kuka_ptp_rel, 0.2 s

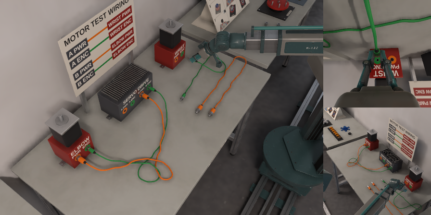R joints 16 80 50 46 -20 -46 33, 684 -242 58, 47 -39 -79, 63 77 0, 14. Torso joints 648. Base. Camera 920 973 1152, -3 -63 -77, -100 6 0

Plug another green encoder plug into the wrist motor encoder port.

PTP_REL {A1 0.30, A2 0.19, A3 2.8, A4 2.8, A5 0.28, A6 -0.09, A7 -0.48}
GRIP(0.0)
